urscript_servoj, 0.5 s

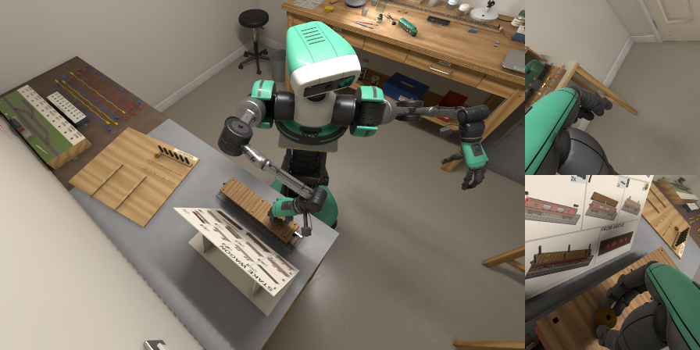R joints 122 10 -116 89 102 -108 162, 478 -80 938, -1 -5 -100, -5 -100 5, 19, tips 16 30 124, 23 64 126, 6 63 125, -10 43 56, -22 42 51. L joints 136 138 -85 131 78 -95 12, 240 539 1029, 0 0 -100, -90 -43 1, 96, tips 15 12 123, 21 -106 124, 4 -106 125, -13 -107 122, -28 -104 102. Torso joints 213. Base. Camera 844 -39 1826, -53 -13 -84, -16 99 -5
servoj([2.1233, 0.1808, -2.0303, 1.5494, 1.7788, -1.8884, 2.8225]) # right
rq_move(205) # right
set_thumb([0.016, 0.030, 0.124]) # right
set_index([0.023, 0.064, 0.126]) # right
set_middle([0.006, 0.063, 0.125]) # right
set_ring([-0.010, 0.043, 0.056]) # right
set_little([-0.022, 0.042, 0.051]) # right
servoj([2.3742, 2.4063, -1.4809, 2.2813, 1.3652, -1.6518, 0.2170]) # left
rq_move(0) # left
set_thumb([0.015, 0.012, 0.123]) # left
set_index([0.021, -0.106, 0.124]) # left
set_middle([0.004, -0.106, 0.125]) # left
set_ring([-0.013, -0.107, 0.122]) # left
set_little([-0.028, -0.104, 0.102]) # left
set_torso([0.213])
set_base([0.000, 0.000, 0.0000])

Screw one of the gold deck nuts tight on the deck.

servoj([2.2178, 0.2888, -2.0563, 1.8484, 1.5082, -1.7001, 2.4777]) # right
rq_move(187) # right
set_thumb([0.016, 0.027, 0.124]) # right
set_index([0.024, 0.067, 0.126]) # right
set_middle([0.006, 0.066, 0.126]) # right
servoj([2.3748, 2.4060, -1.4779, 2.2819, 1.3669, -1.6540, 0.2174]) # left
